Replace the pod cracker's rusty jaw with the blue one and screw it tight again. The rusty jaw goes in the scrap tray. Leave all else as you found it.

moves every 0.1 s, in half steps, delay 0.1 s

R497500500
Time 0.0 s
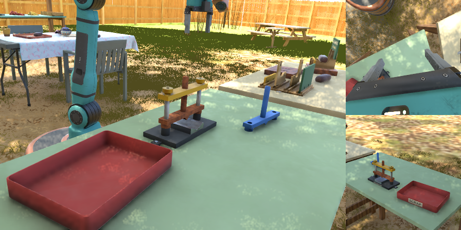C520 R526526576500600500576500565110

B505500500
B518500500
B535500500
B547500500
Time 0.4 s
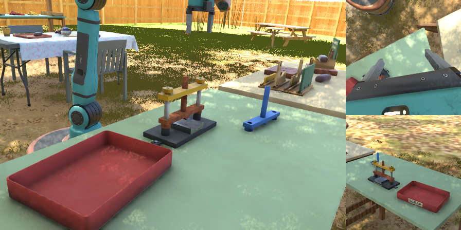C520 R529526573500600500576500565110

B550500500
R496498501 B544500500
B530500500
B513500500
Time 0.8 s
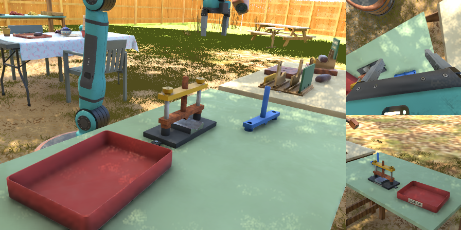C520 R542526558500600500576500565110

hold
hold
hold
hold
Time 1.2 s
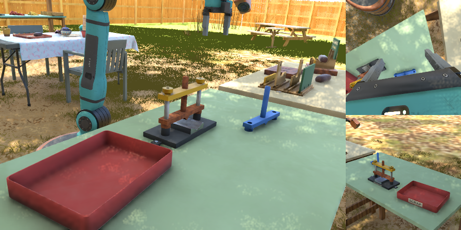C520 R543526557500600500576500565110

hold
hold
R490500480500512500494
R486502456500526500481
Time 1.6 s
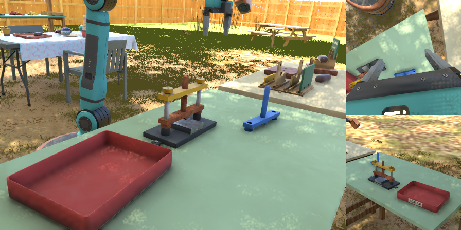C520 R543526557500600500576500565109

R477506420500546500500
R471510395500562500486
R464512375500574500500
R461512368500580500486
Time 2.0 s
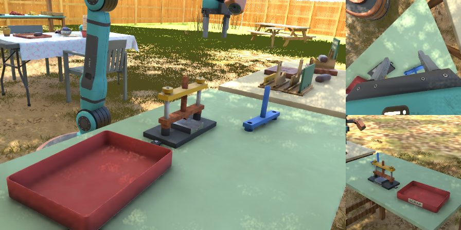C520 R540527544500600500590500543077

R460514363498582501500
R461514361498582501486
R461516361498582501500
R461518361498582501500
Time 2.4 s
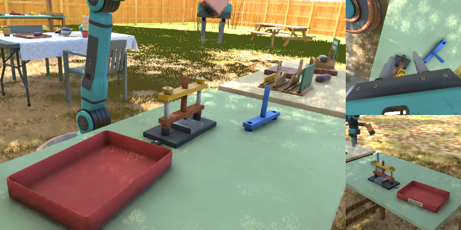C520 R534530521500600501600500497049

R459520362498582501500
R462522362498580501500
R463526367498578501500
R465530377498574501500
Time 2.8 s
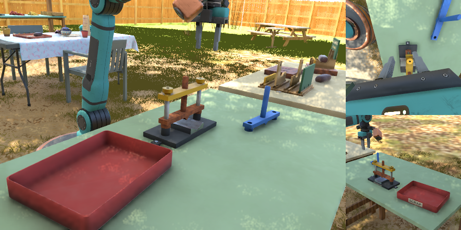C520 R528533498500600501588500452049

R472532404498562501500
R479530434500546500500
R487522465
hold
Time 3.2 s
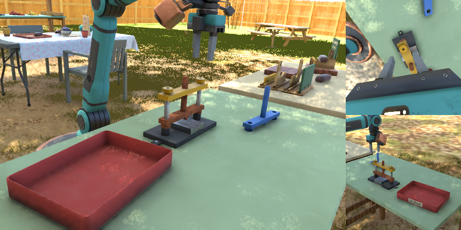C520 R524538483500600501566501425049

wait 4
R496498501
hold
hold
R495514504
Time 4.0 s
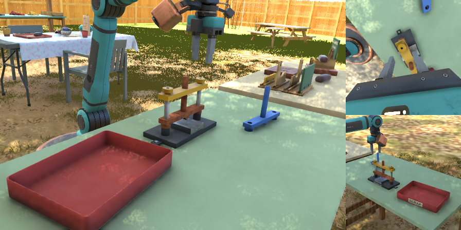C520 R523539482500600501565500424049

R496530508
R498552511497500500500
R498564511
R499564508
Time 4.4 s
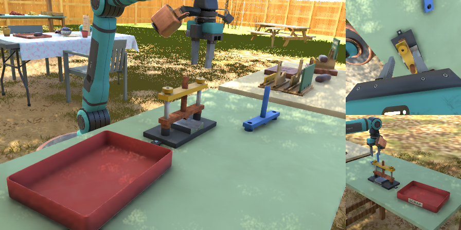C520 R523544483500600500565500424049

R498558504
R498546501
R497536500
R497522500
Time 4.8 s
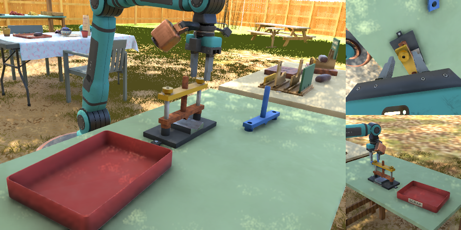C520 R523554484500600499565500424049

hold
hold
hold
R497500500500474500460
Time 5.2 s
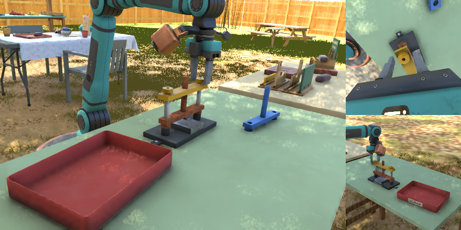C520 R523556484500600499565499424049

R497500500500444500460
R497500500500410500460
R497500502500386500500
R497500502500372500500
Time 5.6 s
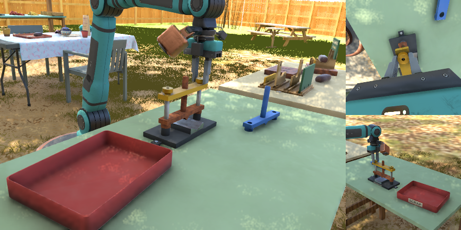C520 R524556483500600499586499449029

R497500502501366502500
R496500501501364502500
R496500501501364502500
R496500501500366500500
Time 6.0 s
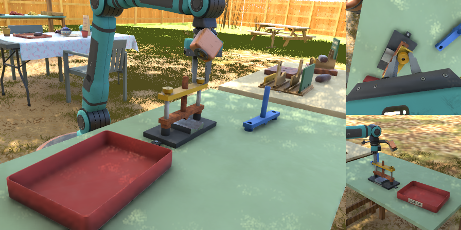C520 R524556483500600500597500523029

R496500501500366500500
R496500501500366500500
R496500501498364501500
R496500501498364501500
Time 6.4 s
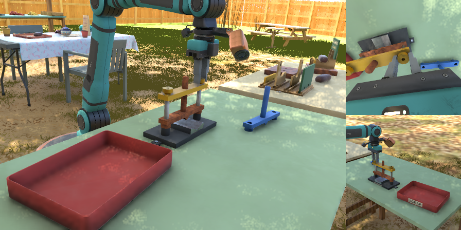C520 R524556484500600500554500584028

R496500501498364501500
R496500501500366500500
R496500501500366500500
R496500501500366500500
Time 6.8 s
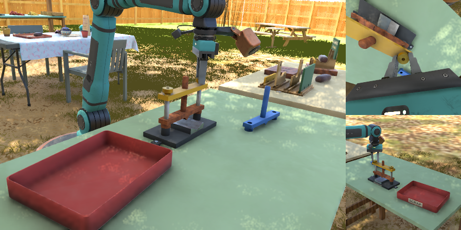C520 R524556484500600499479501598028

R496500501500364500500
R494500499500364500500
R494500499498364501500
R494500499498366501500
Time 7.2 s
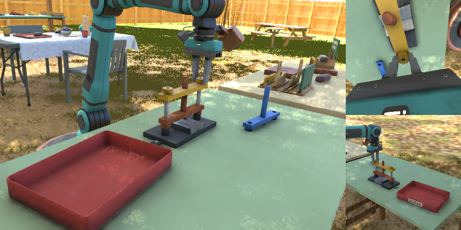C520 R524556484501600500416501555028

R496500498498368501500
R497500500500382503500
R497500500500402503500
R497502500500436503500
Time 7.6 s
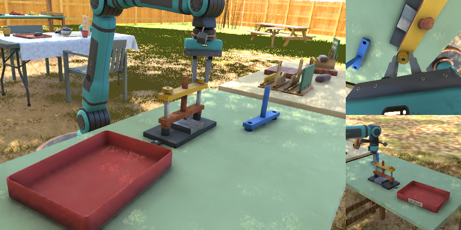C520 R524556484501600500401501485028

hold
hold
hold
R497500500500500500500
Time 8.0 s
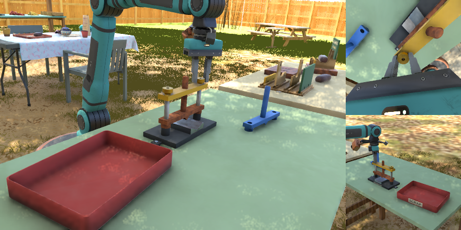C520 R524556484500600500406500465028

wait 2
R497500500500528500510
R497500500500560500500
R497500500500598500500
R497500500500622500500
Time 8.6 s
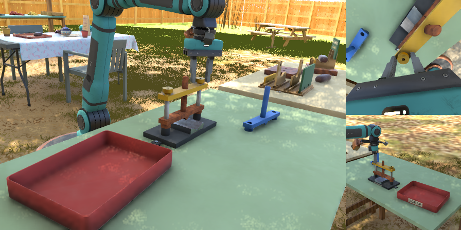C520 R524556484500600500403500477038

R497500500499636498500
R497500500499642498500
R496500501499644498500
R496498501500644497500
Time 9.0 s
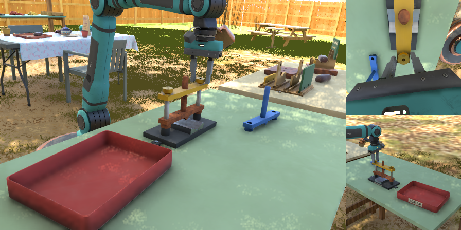C520 R524556484500600499412500548038

R496500501500644497500
R497498500499644498500
R497500500500644500500
R497498500500644500500
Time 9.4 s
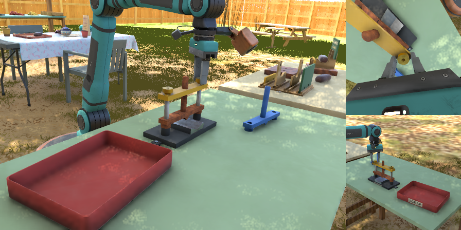C520 R524556484500600500477500597038

R497500500499644498500
R498500501499644498500
R498500501499642498500
R498498501500642500500
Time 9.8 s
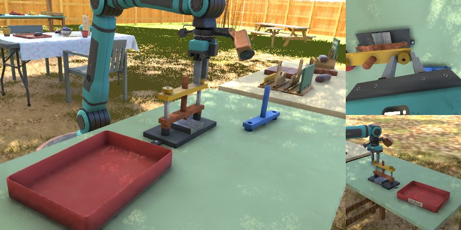C520 R524556484500600500556500583038

R497498500500644500500
R497498500500644500500
R496500501500644500500
R496500501500644500500
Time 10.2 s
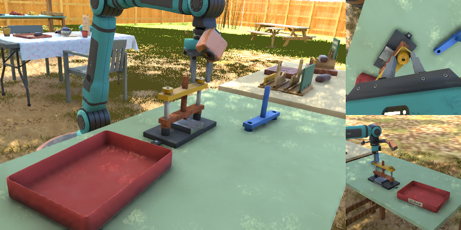C520 R524556484501600500599499514038

R497500500500644500500
R497500500500644500500
R498500501501644502500
R498498501501644502500
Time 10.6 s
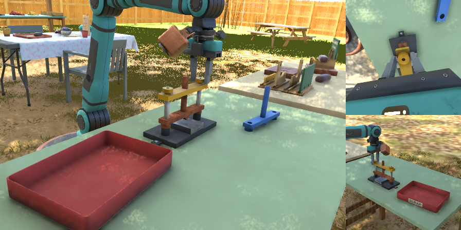C520 R524556484501600499577499437038

R497498500500644500500
R497498500500640500500
R497500500502626499500
R497500500502604499500
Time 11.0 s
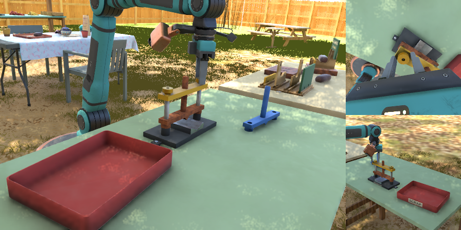C520 R524556484500600499506499400038

R497500500502568499500
R496500501500530500461
R497500500500482500500
R497500500500442500500
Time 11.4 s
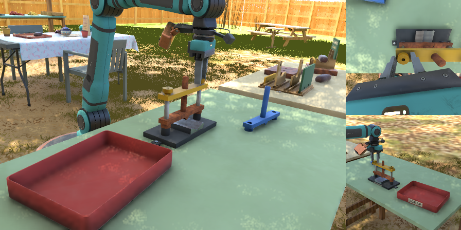C520 R524556484500600499460499409031

R497500500500404500500
R497500500500380500500
R497500500500364500500
R497500500500358500500
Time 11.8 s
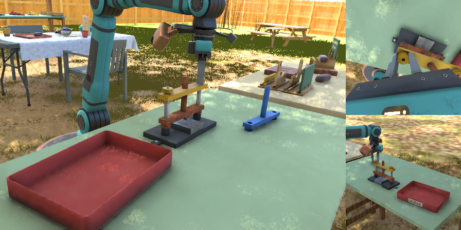C520 R524556484500600499503499400029

R497500500500356500500
R497500500500356500500
R497500500498356501500
R496500501498356501500
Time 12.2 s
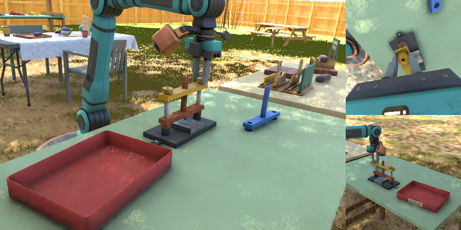C520 R524556484500600500575500434029

R496500501498356501500
R496500501500356500500
R496500501500356500500
R496500501498356501500
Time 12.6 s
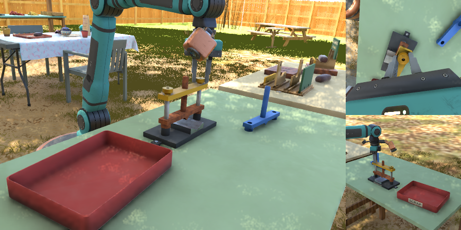C520 R524556484500600500599500511029

R496500501498356501500
R496500501498356501500
R496500501498356501500
R496500501501356502500
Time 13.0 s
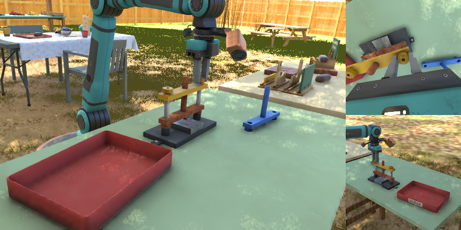C520 R524556484500600500559500581029

R496498501501356502500
R496498501500356500500
R496498501500356500500
R496498501500356500500
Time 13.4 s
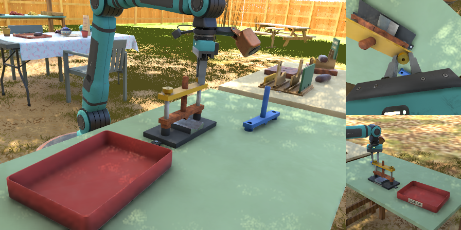C520 R524556484500600500480500598029

R496498501500356500500
R496498501500356500500
R496498501498356501500
R497500500498360501500
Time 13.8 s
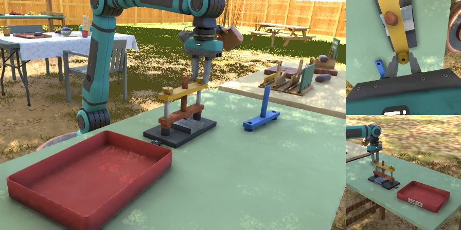C520 R524556484500600500414500551029

R497500500498374501500
R497500500501396502500
R497500500501432502500
hold
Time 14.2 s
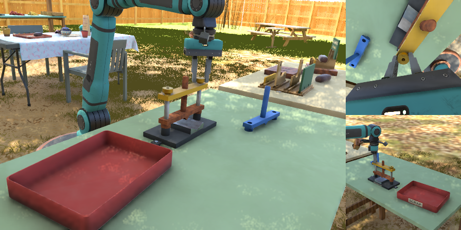C520 R524556484501600499402501480029

hold
hold
hold
hold
R497500500498528501510
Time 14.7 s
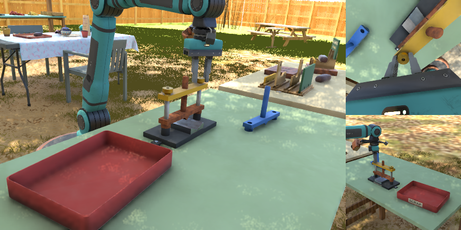C520 R524556484500600500406500465029

R497500500500560500509
R496498501500596500500
R496498501500620500500
R496498501500636500500
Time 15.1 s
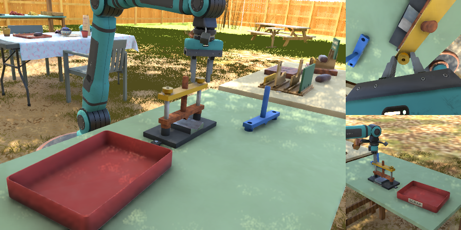C520 R524556484500600500400500492038

R497500500499642498500
R497500500499644498500
R497500500499644498500
R497498500499644498500
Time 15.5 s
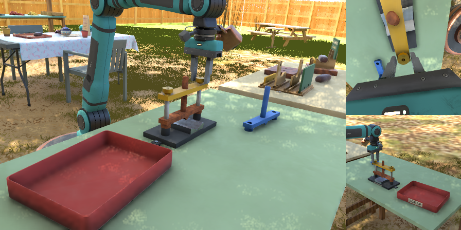C520 R524556484499600500424500565038

R497498500499644498500
R498498501499644498500
R497500502499644498500
R498500501499644498500
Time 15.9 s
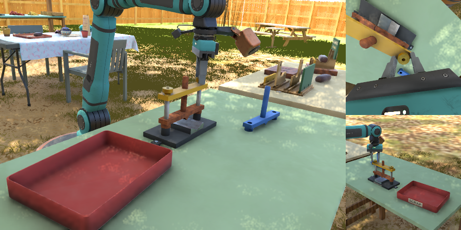C520 R524556484500600500497500600038

R497500500499644498500
R497500500499644498500
R496500501500644500500
R496498501500644500500
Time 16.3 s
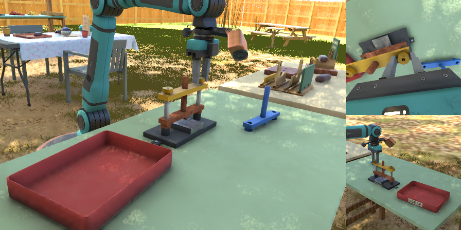C520 R524556484500600500572500569038

R497498500500642500500
R497498500500642500500
R498500501500644500500
R498500501500644500500
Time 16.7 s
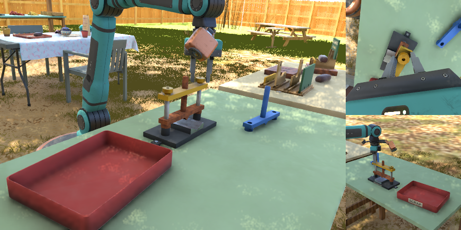C520 R524556484500600500600500494038

R497500500500644500500
R497500500500644500500
R497500500500644500500
R497498500500644500500
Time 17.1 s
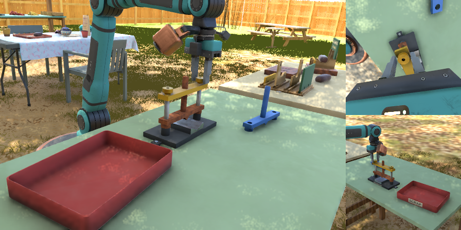C520 R524556484500600499563499422038

R497498500502640499500
R497498500502626499500
R497500500502604499500
R497500500502568499500
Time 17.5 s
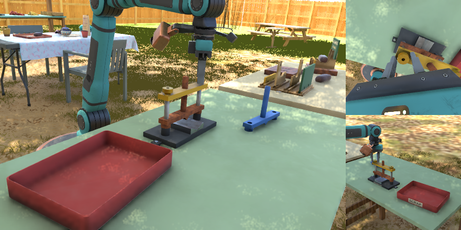C520 R524556484500600499487499401038

R497500500500530500462
R496500501500484500500
R497500502500444500500
R497500500500404500500
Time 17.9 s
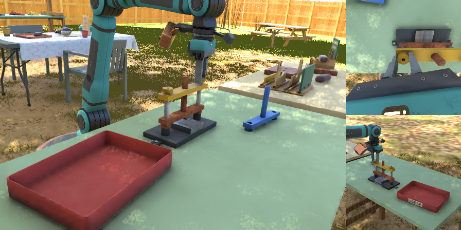C520 R524556484500600499462499407029

R497500500500378500500
R497500500501362502500
R497500500501358502500
R497500500500356500500
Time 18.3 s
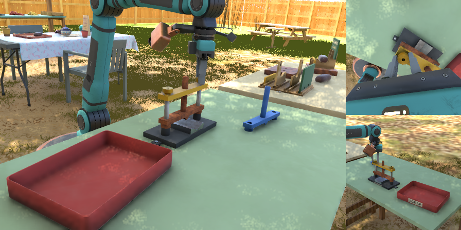C520 R524556484500600500523499403029

R497498500500356500500
R497498500500356500500
R497498500500356500500
R496498501500356500500
